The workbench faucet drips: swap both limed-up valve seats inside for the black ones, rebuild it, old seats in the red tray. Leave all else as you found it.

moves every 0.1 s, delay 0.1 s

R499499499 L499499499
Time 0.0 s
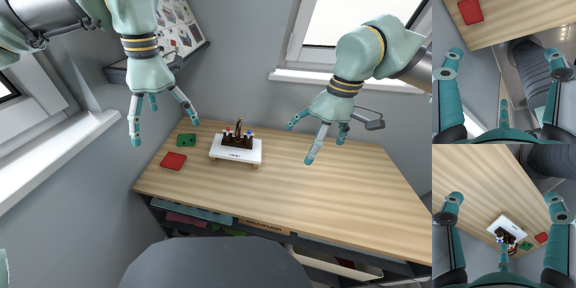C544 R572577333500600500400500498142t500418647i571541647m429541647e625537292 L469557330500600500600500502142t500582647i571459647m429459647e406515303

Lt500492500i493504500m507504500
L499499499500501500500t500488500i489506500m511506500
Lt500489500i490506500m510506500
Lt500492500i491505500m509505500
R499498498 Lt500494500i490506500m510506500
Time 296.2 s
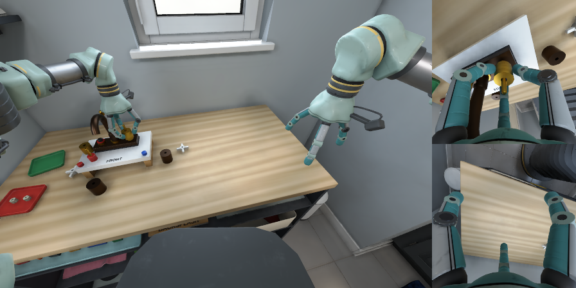C544 R572577333500600500400500498142t500418647i571541647m429541647e625537292 L415597368502599488592503540034t500525646i522488646m478488646e399533306

L500499499501509499500t500488495i484509493m515509493
L500499498501540495500t500492497i489505495m510507495
L500498498501561493500t500493498i490505496m509507496
L500498498501564493500t500495498i493504497m507504497
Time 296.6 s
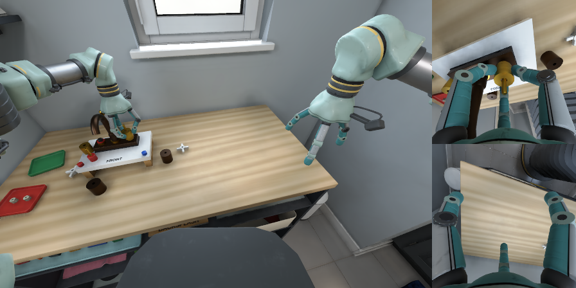C544 R572577333500600500400500498142t500418647i571541647m429541647e625537292 L415597368502599488597501526031t500523646i520489646m480489646e399533306

L500498498501531497500t500498499i498501499m503501499
L500499498500488501500t500500499i501500500m500499500
L500499498499452505500t500501499i502499500m499498500
L500499498499436507500t500499500i499500500m501500500
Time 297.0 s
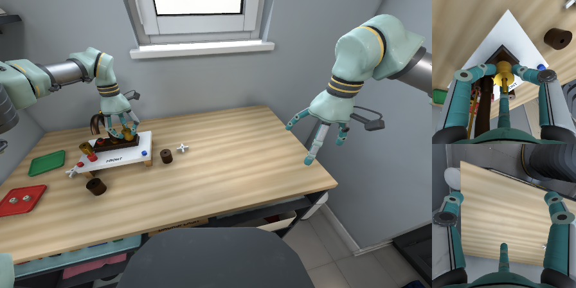C544 R572577333500600500400500498142t500418647i571541647m429541647e625537292 L415597368502599488599500514034t500525646i522488646m479487646e399533306

L500499499499448506500t500496499i494502498m505504498
L500499499500472504500t500492498i488505496m511507496
L500499499500508499500t500492497i488506495m511507495
L500499498501540495500
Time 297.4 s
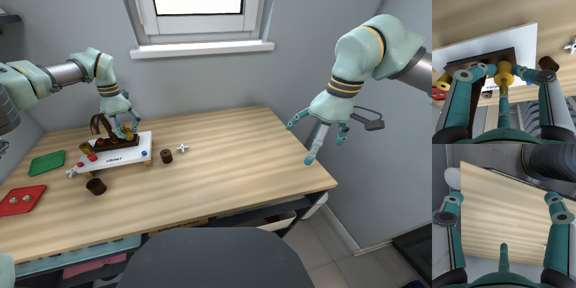C544 R572577333500600500400500498142t500418647i571541647m429541647e625537292 L415597368502599488586505551031t500523646i521489646m480488646e399533306

L500499498501561493500i490505496
L500499498501565492500t500495498i492504497m508504497
L500498498500531496500t500498499i497501499m503501499
L500498498500488501500t500501500i501500500m499499500
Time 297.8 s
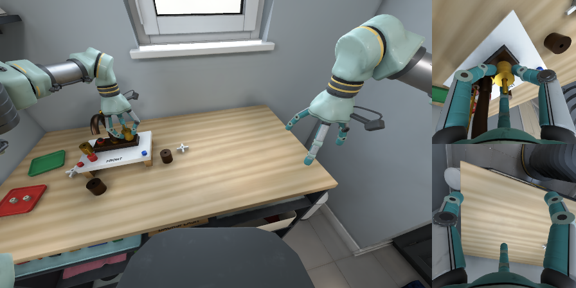C544 R572577333500600500400500498142t500418647i571541647m429541647e625537292 L415597368501599488600498496031t500524646i520488646m479489646e400533306

L501499498499451506500t500502500i502499500m498499500
L500499498499436508500t500500501i499500500m501501500e502507503
L500499498499448506500t500496499i494503498m506504498
L500499499500472503500t500492497i489506496m511506495
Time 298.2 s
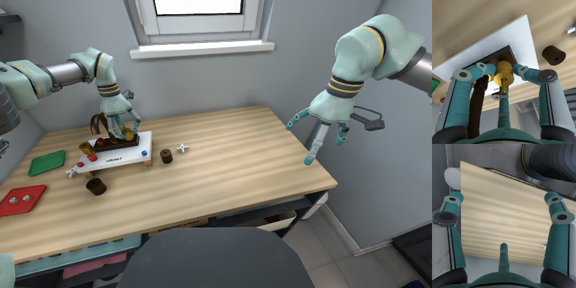C544 R572577333500600500400500498142t500418647i571541647m429541647e625537292 L415597368502599488589504546033t500525646i522488646m479488646e399534306

L500499499501509499500t500491496i488506495m512507495
L500499499501540496500t500492497i489505496m510507496
L500498499501561493500
L500498498501564492500t500495498i493504497m508504497
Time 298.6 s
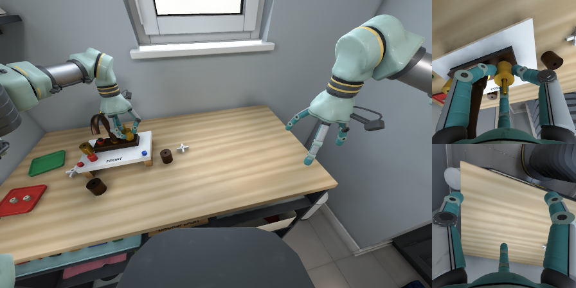C544 R572577333500600500400500498142t500418647i571541647m429541647e625537292 L415598368501599488597502526031t500524646i520488645m480489646e399534306

L501498498500531496500t500498499i498502499m503501499
L501498498500488501500t500501500i501500500m500499500
L501499498499452506500t500502500i502499500m499498500
L500499498499436508500t500500501i500500501m501500500
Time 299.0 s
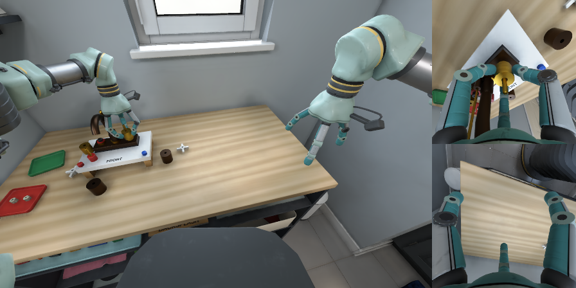C544 R572577333500600500400500498142t500418647i571541647m429541647e625537292 L415597368501599488600499506033t500525646i522488646m479488646e400533306

L500499498499448506500t500496499i494503499m506504498
L500499499500472503500t500492497i489506496m511507495
L500499499501508499500t500491497i487507495m512508495
L500499499501540495500t500493498i489505496m510507496
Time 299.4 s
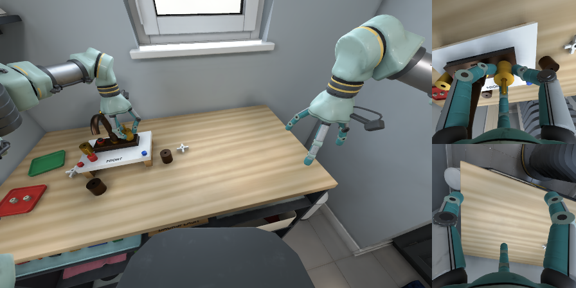C544 R572577333500600500400500498142t500418647i571541647m429541647e625537292 L415598368502599488585505553031t500524646i521489646m480488646e399534306

L500498499501561493500
L501499498501565492500t500495498i493504497m508504497
L501499498501531496500t500498499i498501499m503501499
L501499498500488501500t500501500i501500500m500499500
